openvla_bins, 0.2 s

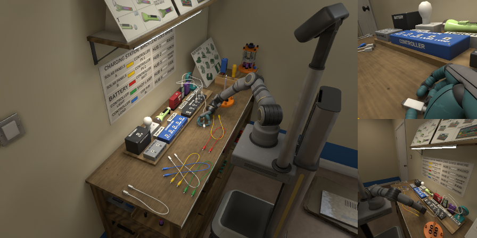R 160 50 1605, 2 96 -28, -100 2 -3, 12, tips 14 22 90, 15 57 91, 5 37 62. Base. Camera 1002, 0 -80 -60

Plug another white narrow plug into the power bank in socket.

130 131 131 128 128 128 40 128 128 128 128 128 128 128 128 128 128 128 128
